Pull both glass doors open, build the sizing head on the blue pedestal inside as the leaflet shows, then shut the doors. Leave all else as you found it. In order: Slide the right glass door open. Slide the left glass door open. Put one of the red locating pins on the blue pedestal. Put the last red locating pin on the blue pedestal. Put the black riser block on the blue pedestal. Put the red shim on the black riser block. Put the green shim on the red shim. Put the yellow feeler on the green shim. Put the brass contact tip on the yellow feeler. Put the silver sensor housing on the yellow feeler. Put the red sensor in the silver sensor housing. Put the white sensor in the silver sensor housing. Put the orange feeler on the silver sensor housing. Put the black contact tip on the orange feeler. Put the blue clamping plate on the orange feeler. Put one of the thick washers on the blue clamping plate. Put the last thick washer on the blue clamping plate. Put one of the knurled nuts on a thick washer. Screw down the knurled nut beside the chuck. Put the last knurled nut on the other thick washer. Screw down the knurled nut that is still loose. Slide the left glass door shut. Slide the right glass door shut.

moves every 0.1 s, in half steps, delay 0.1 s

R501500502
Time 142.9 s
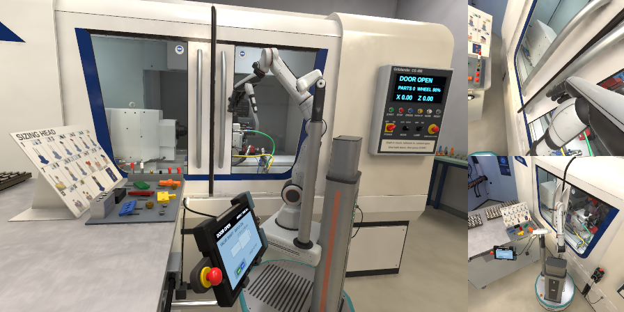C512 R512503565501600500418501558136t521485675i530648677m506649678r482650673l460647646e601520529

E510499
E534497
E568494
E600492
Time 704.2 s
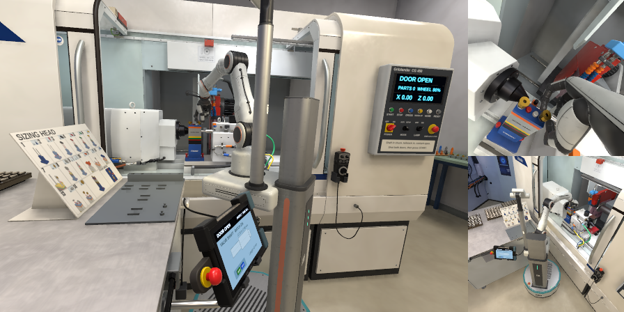C512 R441531661497600504483496598001t510549655i539580657m509563598r486559587l470558579e502449536

Rt507504498i495495497
Rt508504498i494495497
Rt510504498i494495497
Rt510504498i494495497
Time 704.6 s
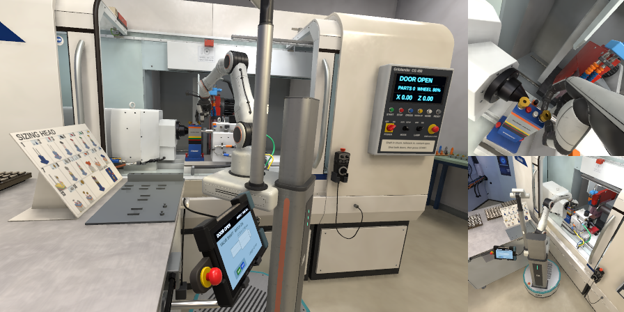C512 R441530661497600504483495598005t512547655i535582658m509563598r486559587l470558579e502449536

Rt510505497i494495496
Rt510506497i495494496
hold
Rt504499500i498500500
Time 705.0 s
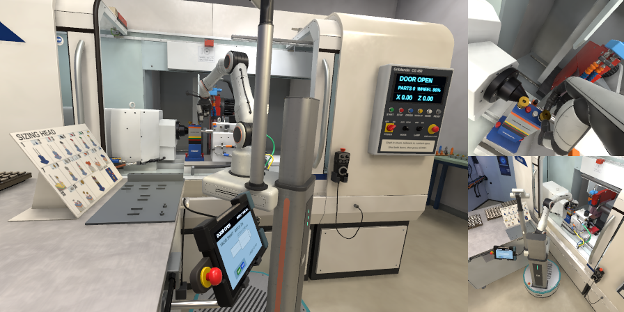C512 R441531661497600504483496598009t520544655i527585658m509563598r486559587l470558579e502449537

Rt502497500i499503500
Rt501496500i500504500
Rt497497499i503503499
Rt491500500i508500500
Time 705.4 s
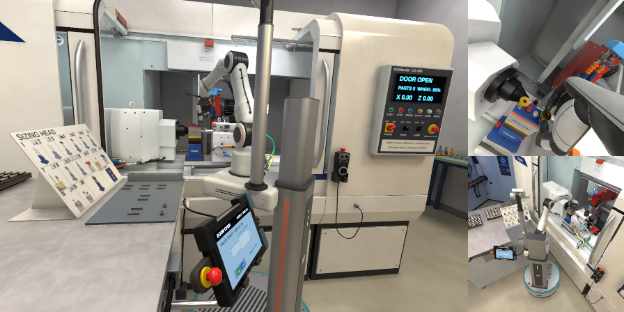C512 R441531661497600504483496598015t523540655i526589658m509563598r486559587l470558579e502449536

Rt486504500i512496500
Rt487506500i512494500
Rt493506499i506494499
Rt501507499i500493499
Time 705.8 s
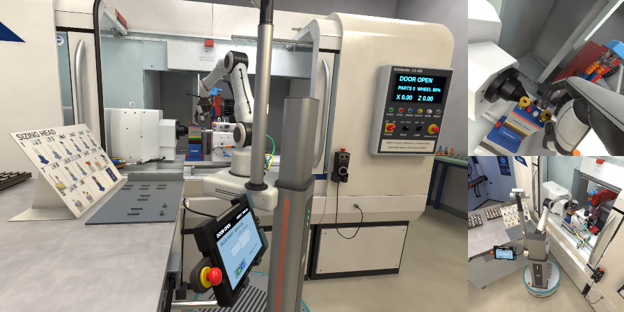C512 R441531661497600504483496598008t508544655i540585658m509563598r486559587l470558579e502449536

Rt506509499i496491498
Rt506509499i495492498
Rt506505499
Rt507504498i495495497
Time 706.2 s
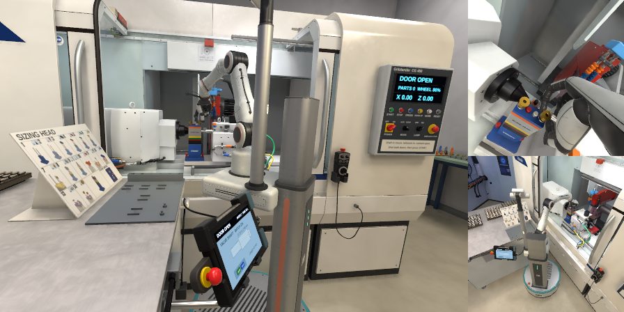C512 R441530661497600504483496598001t510549655i538580658m509563598r486559587l470558579e502449536

Rt508504498i495495497
Rt509504498i494495497
Rt509504497i494495496
Rt510505497i494495496
